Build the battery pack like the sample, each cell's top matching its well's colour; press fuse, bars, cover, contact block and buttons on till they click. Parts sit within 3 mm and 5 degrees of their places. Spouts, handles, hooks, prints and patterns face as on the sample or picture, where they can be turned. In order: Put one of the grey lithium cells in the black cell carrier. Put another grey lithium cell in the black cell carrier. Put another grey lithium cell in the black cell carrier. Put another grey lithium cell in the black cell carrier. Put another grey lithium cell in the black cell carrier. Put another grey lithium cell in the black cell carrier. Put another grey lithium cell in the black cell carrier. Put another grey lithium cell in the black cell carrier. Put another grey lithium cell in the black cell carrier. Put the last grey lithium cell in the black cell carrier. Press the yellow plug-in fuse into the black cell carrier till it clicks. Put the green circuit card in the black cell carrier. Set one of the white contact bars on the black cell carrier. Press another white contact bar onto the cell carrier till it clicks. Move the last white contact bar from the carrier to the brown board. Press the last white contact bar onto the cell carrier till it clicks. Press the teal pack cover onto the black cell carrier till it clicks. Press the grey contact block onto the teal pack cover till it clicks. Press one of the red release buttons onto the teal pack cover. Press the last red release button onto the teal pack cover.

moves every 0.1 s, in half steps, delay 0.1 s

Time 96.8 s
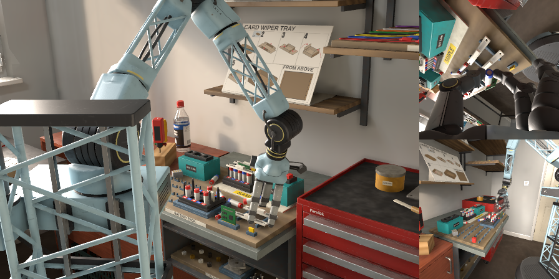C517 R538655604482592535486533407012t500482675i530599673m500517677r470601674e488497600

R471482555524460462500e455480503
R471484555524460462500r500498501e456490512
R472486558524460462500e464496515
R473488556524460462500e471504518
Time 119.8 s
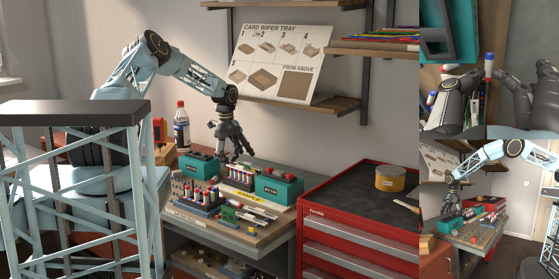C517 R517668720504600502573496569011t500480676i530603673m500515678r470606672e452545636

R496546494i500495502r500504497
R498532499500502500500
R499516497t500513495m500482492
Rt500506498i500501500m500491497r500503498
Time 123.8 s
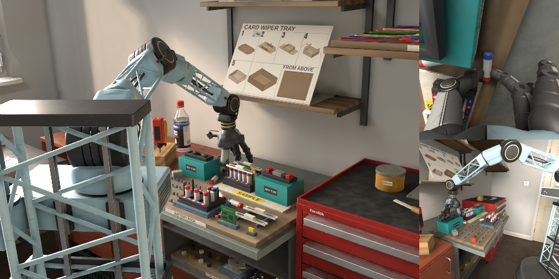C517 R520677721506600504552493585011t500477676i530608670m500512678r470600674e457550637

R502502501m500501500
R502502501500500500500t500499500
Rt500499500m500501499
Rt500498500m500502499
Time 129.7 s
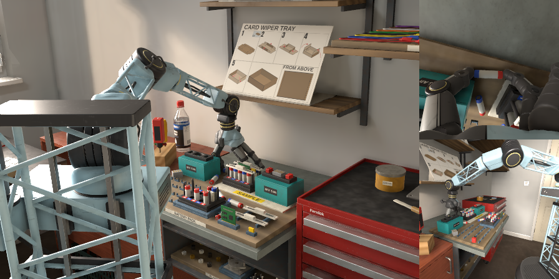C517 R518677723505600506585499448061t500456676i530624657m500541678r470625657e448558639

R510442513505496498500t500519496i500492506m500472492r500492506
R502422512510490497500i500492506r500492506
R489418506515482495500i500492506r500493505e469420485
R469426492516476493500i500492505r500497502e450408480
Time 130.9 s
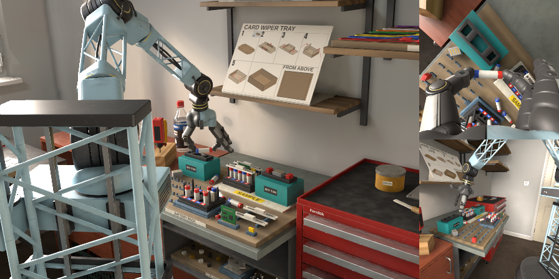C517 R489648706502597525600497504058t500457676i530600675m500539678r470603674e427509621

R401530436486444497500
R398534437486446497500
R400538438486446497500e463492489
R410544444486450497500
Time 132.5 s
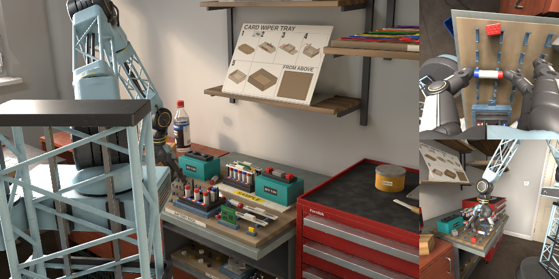C517 R449675680496600506568499573063t500455676i530599675m500541678r470603673e418510620

Rt500493500i500514491m500508500r500514490
Rt500496500i500516489m500505500r500513491
Rt500501500i500518486m500499500r500515488
R501480498500498500500t500505500i500513490m500494500
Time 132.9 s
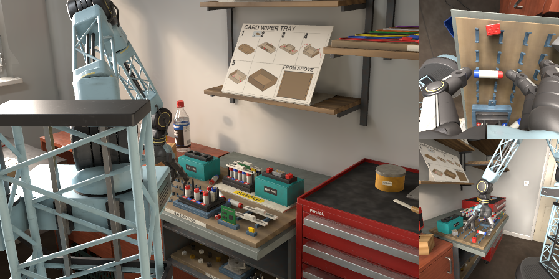C517 R449676680496600506568499573076t500449676i530612667m500548678r470614666e418510620

R501452498501496498500t500509500m500491500e481470477
R498438499501488492500t500511500m500489500
R496444498500476485500t500512500m500489500
R494462498501462477500t500512500m500488500
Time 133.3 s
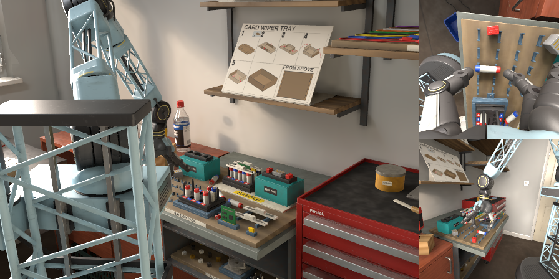C517 R449667679498600507565496576061t500456676i530625657m500540678r470623659e414505616

R495478496501452470500t500512500m500488500
R495490496504446465500t500511500m500494500
R494500498504444465500t500505499i500499501m500493498r500501499
R496508494504444465500t500501500i500500499m500499500r500502498
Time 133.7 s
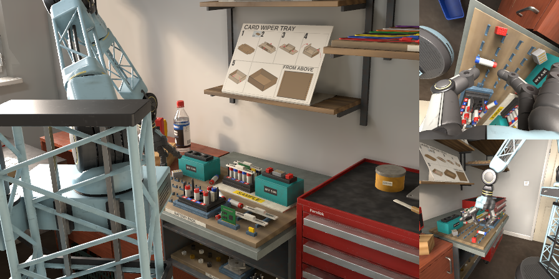C517 R449661679515598511535485592035t500469676i530625657m500528678r470623659e403502610

R496510494504444463500t500502500m500497500
R496512494504444463500t500503499i500499500m500496499r500502498
R496514494502444462500t500510497i500499501m500486495r500499501
R497520492502446462500t500502500i500504496m500500501r500502498
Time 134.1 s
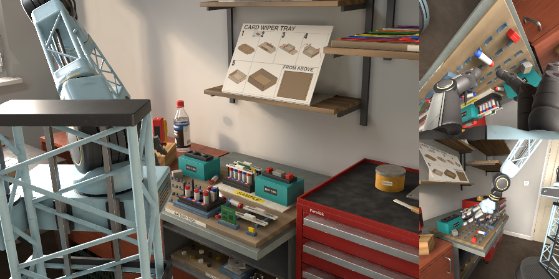C517 R448663678532592524489479597029t500472675i530620661m500524678r470622659e389505606

R496522494504446463500t500503499i500504496m500495499r500502498
R497522492503448467500t500508498i500501499m500489497r500498501
R500522494502452468500t500498501i500503497m500504501r500504496
R502520494502460473500i500503497r500505496
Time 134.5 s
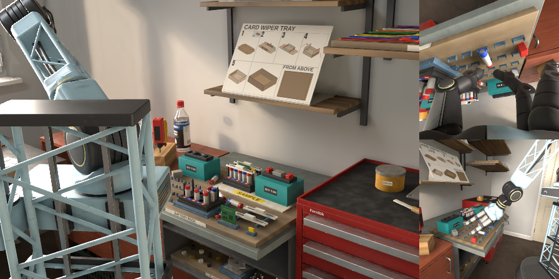C517 R448667677542581541447485584016t500477674i530618662m500516675r470620661e374514603

R500516496502470479500i500503497
R500510496501482487500e474530496
R501504498m500502501e490512498
Re498504499
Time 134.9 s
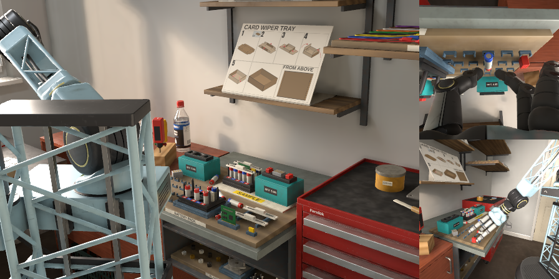C517 R448670677543574551428494569025t500475675i530616664m500523677r470624658e364524601

Ri500506495
hold
hold
Ri500505496
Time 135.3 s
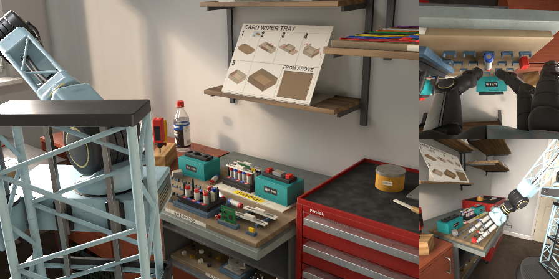C517 R448670677543574552427494568026t500474675i530617664m500524678r470625657e364524601

Ri500505496
R502506501i500505496
R502518501i500504496
R502526501499500497500i500503497
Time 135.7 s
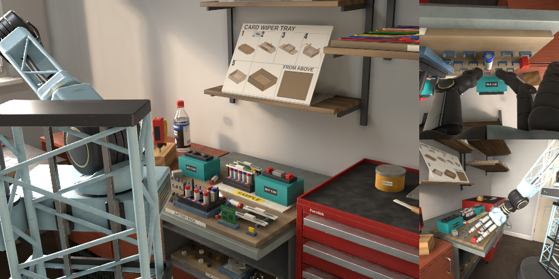C517 R448670677543574552427494569026t500474675i530621660m500524678r470625657e364525601

R502526501m500499500
R500520500t500503501m500496500
Rt500504501m500495500
R500504500m500495500
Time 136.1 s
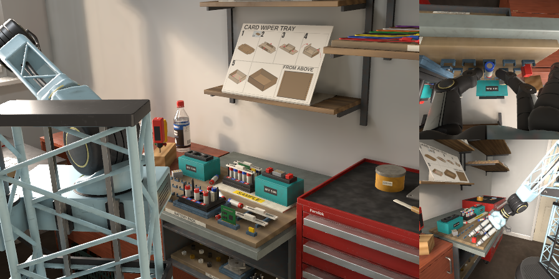C517 R448676677544574551427496569025t500474675i530624657m500523678r470625657e362530603

Rt500505500m500495500
Rt500506500m500495500
Rt500506500m500495500
Rt500504499m500494498r500499501
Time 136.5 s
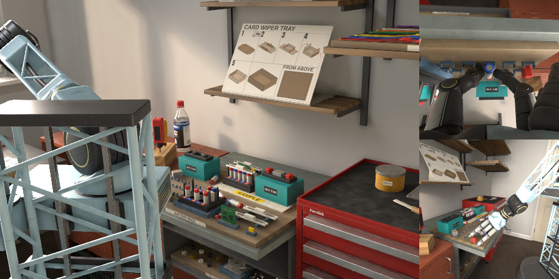C517 R448676677544574551427496569015t500479676i530624657m500518679r470625657e362531603

Rt500509496i500494505m500484493r500496504
Rt500515493i500493506m500475488r500493506
R497480503t500516492i500493506m500474487r500491507
R489452511t500517492i500492506m500473487r500490508
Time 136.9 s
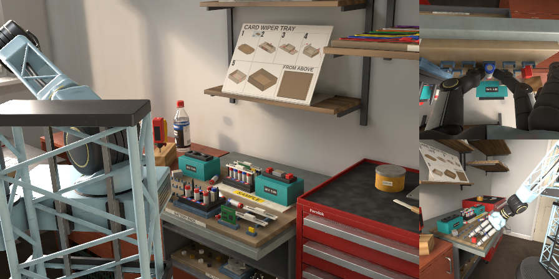C517 R448676677544574551427496569012t500481676i530621660m500517678r470621660e362531603

R489434511494494500500t500517493i500492506r500493505
R498432506484488498500i500492506r500497502
R517438496472480495500i500492505r500498501
R533448483460470492500i500492505r500497502
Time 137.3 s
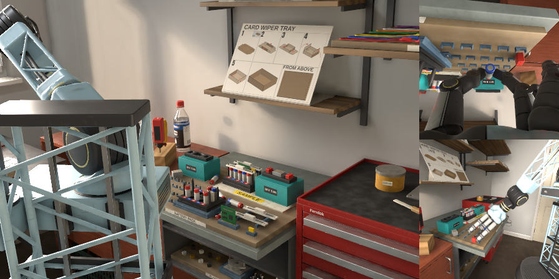C517 R446664678542576549424500565011t500482675i530612667m500517678r470610669e366518599

R545458473454464492500i500492505r500495503
R554464468451464493500i500492505r500495503
R556468464449462492500
R556470462447460492500i500497501r500497501e621442506
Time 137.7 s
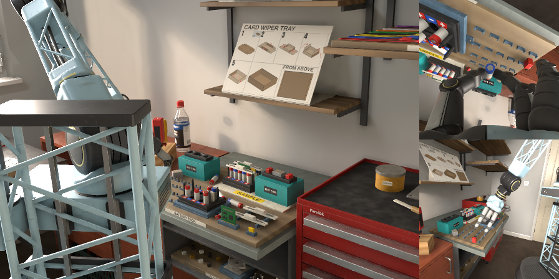C517 R455655673538587533412523542011t500482675i530603673m500517678r470605672e389498600

R559474461445460491500e607460507
R557478461445462491500i500499500r500497501e598472508
R560478459447462492500i500497501r500495502e585484509
R558480459447462492500i500496502r500494503e566494512
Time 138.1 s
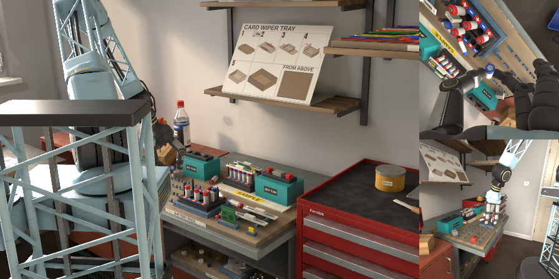C517 R467650664538592509408538502011t500482675i530599674m500517678r470602673e412489602

R555482460445460491500
R553486461445460491500r500496502
R553490461446462489500
R550496458448462490500
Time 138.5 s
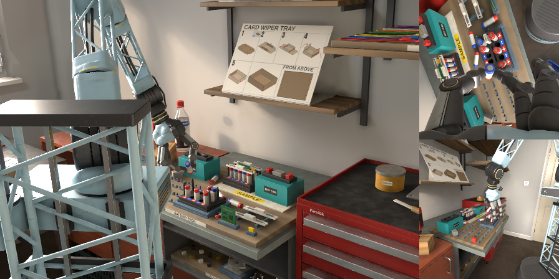C517 R479646655545588486416537460011t500482675i530595676m500517678r470596676e424489604

R540506460447462492500
R532520463449462492500
R517540468454464492500
R502558475459468494500
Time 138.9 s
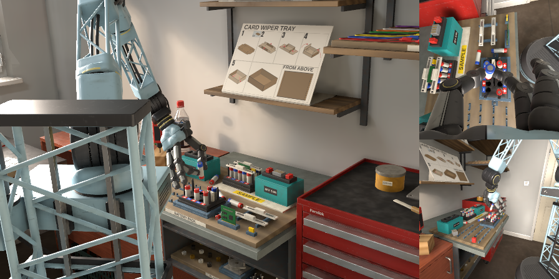C517 R489646646557576469435519427011t500482675i530595676m500517678r470595676e426495611

R491564479467476495500
R488558482477482497500e470560536
R486540486487490499500
R491518494496496500500
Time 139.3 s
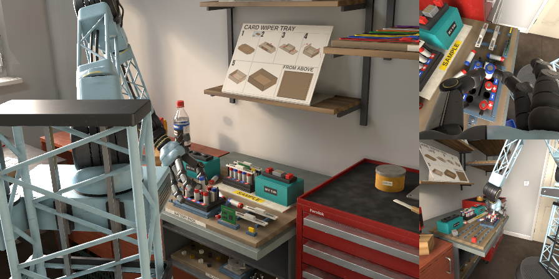C517 R488658641566565463451501413011t500482675i530595676m500517678r470595676e421509620

R498504499
hold
hold
hold
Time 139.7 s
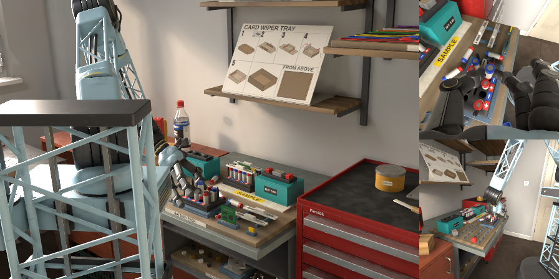C517 R487661640567564463452499412011t500482675i530595676m500517678r470595676e420511621

hold
R502504501497498501500
R502506501497498503500
R502508501497498503500
R502508501497498503500
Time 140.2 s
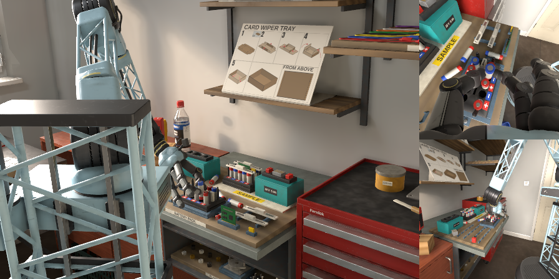C517 R487662641567565463453498412011t500482675i530595676m500517678r470595676e421512622

R500510500
R500510500
R500510500
R501510498
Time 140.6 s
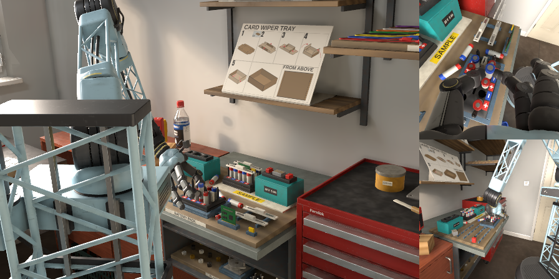C517 R487664641566565462454496411011t500482675i530595676m500517678r470595676e421513623

R503512499
R500512500
R500510500
R501510498
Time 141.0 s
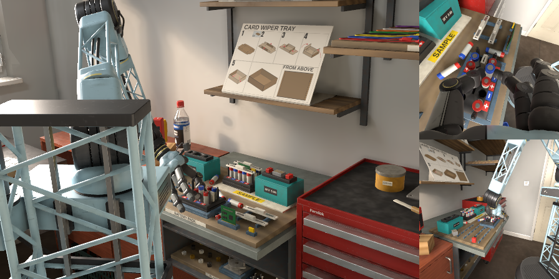C517 R487666641566565462454496412011t500482675i530595676m500517678r470595676e421515624

R501510498
R500508500
R500504500
hold
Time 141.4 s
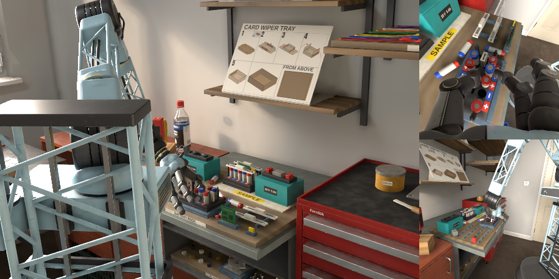C517 R487668641566565462454496412011t500482675i530595676m500517678r470595676e421517625

hold
Rt500512496m500479491
Rt500504499m500492498
Rt500499500m500501500
hold
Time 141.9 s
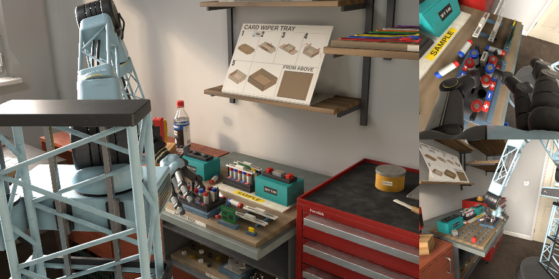C517 R487668641566565462454496411012t500481676i530595676m500517678r470595676e421517625

Rt500499499
Rm500500499
Rt500497500m500502500
Rt500497500m500503500
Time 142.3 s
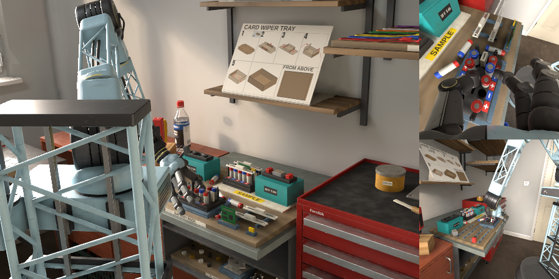C517 R487668641566565462454496411016t500479675i530595676m500519678r470595676e421517625

Rt500497500m500503500
Rt500497500
R502496501t500497500
R500468500
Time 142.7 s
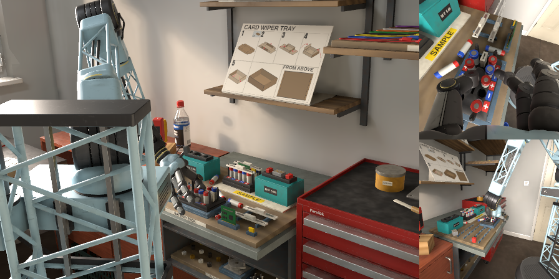C517 R487668641566565462454496412021t500478675i530595676m500522678r470595676e421517625

R498440499502500501500t500497500i500510495m500502500r500510495
R505428498503498508500i500517491m500503500r500517491
R518436499505498515500i500522486r500520488
R539456499509498525500i500519487r500516489e561430456
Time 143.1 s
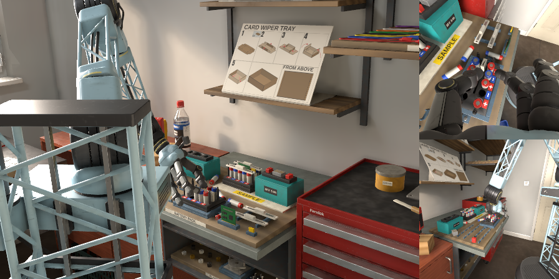C517 R487658641565567464454496411025t500474675i530603673m500523678r470603673e423507619

R554476500512498533500t500499501i500511492r500513490e577438458
R556490501512498533500i500508493r500510492
R550500503512498529500
R547506502513498527500i500504497r500504497
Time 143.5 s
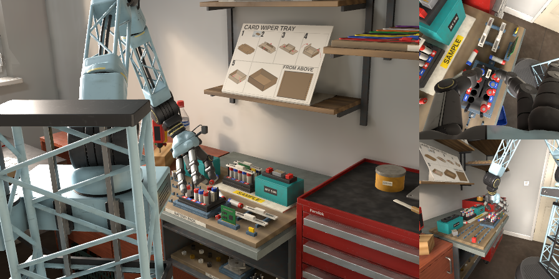C517 R497652641550581470457493410028t500473676i530621660m500525678r470621660e439494611

R542508502511498526500
R544508503511498526500
R542512504511498526500i500502498
R537514504511498526500
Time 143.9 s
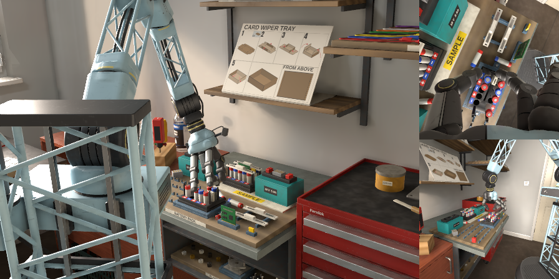C517 R506654642534591478460492409028t500473676i530624657m500525678r470625657e459490605

R534516507512500524500
R534518507512500524500
R534520507512500524500
R530520506510500523500
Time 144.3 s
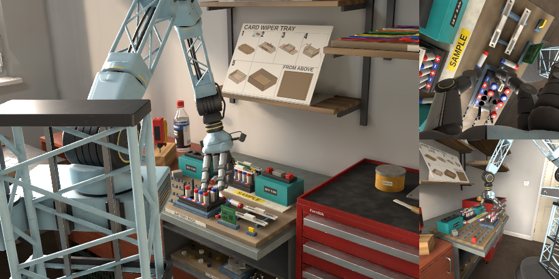C517 R513658644517597485462492408028t500473676i530625657m500525678r470625657e479490599

R524520505511502522500
R515520506511502520500
R511520505510502517500
R511520505510502517500e584528458
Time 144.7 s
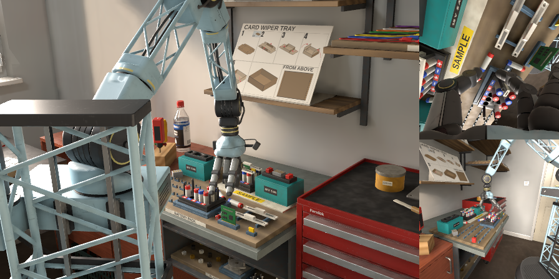C517 R517662645501600492462493408028t500473676i530625657m500525678r470625657e497495592

R512522503510502517500e600538446
R509526499511504520500e605544439
R502532496513506520500e602552434
R499524497511506515500e578542447
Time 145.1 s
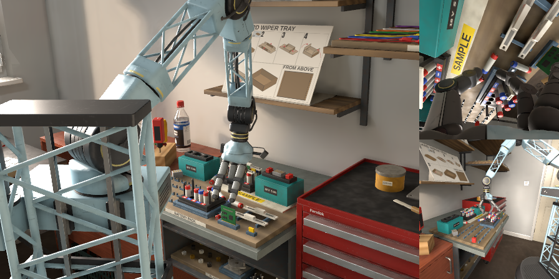C517 R519667646488599499461494408028t500473676i530625657m500525678r470625657e516502583

R499512497507504509500e537520472
Re510504491
hold
hold
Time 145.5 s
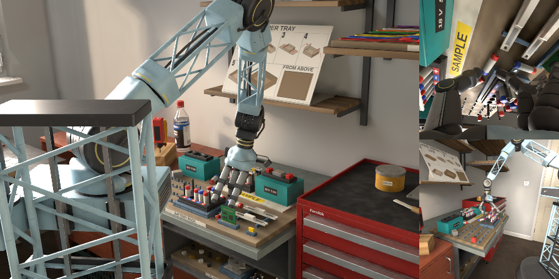C517 R519670646481598505459496409028t500473676i530625657m500525678r470625657e526507576

hold
hold
R499510497e506510500
R498520495498500499500e513518501
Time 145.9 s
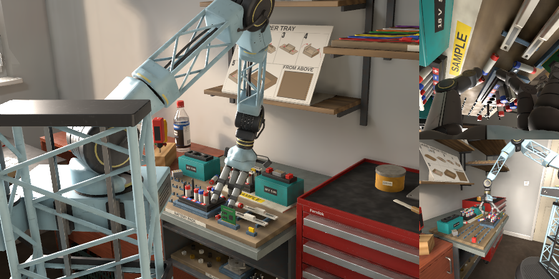C517 R519670646481598505459496409028t500473676i530625657m500525678r470625657e526507576

R499526497e516522502
R498524499e514522503
R498516499e513516499
R498508499e510510496
